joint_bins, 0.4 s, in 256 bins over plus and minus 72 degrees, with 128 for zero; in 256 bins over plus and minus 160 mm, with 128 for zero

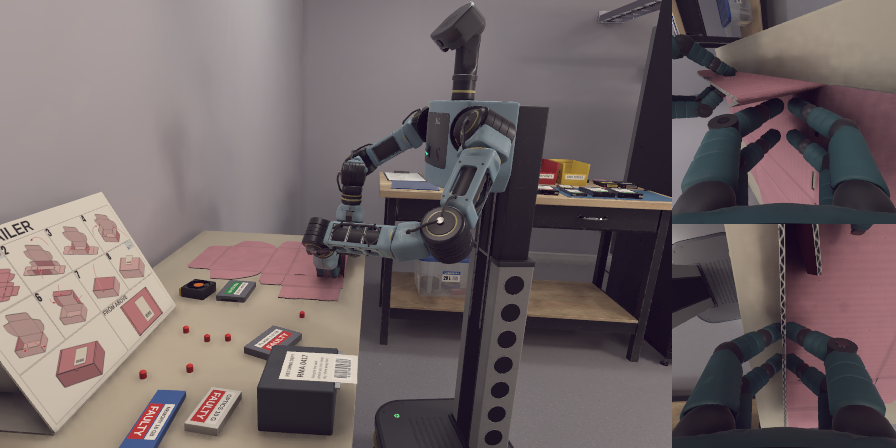R joints 53 31 -81 117 55 -95 92, 343 -54 50, 4 -1 -100, 99 -16 4, 0, tips 18 -6 130, 19 7 130, -19 7 130, -19 -5 130. L joints 28 38 -49 91 96 -69 -80, 401 51 30, -20 -76 -61, 15 60 -79, 2, tips 19 11 131, 19 -8 130, -19 -11 131, -19 10 131. Torso joints 771. Base. Camera 497 1247 464, -9 -96 -25, -100 8 3

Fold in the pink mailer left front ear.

128 128 128 128 128 128 128 0 128 128 128 128 128 128 128 128 128 128 128 128 127 128 127 130 127 129 130 20 128 128 128 128 126 128 128 128 128 128 128 128 128 128 128 128
